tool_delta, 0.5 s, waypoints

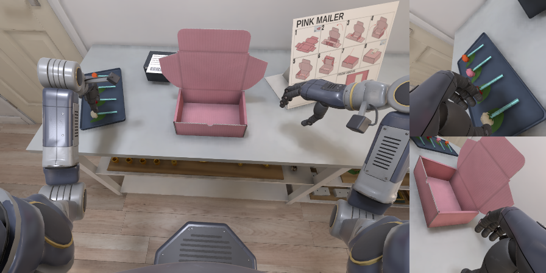R 256 414 343, -13 98 16, -66 -21 72, 62, tips 15 9 124, 21 86 125, 4 85 125, -13 86 122, -27 88 109. L -377 487 442, -18 98 -5, 30 0 -95, 38, tips 15 -20 124, 21 -74 125, 4 -73 125, -12 -74 122, -28 -76 110. Base. Camera 564, 0 84 53, 100 0 0

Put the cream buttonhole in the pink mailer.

R497502503500500500501t500500500i500500500r500500500l500499500 L502496502500500502501t500500500i500500500m500500500r499500500l500500500
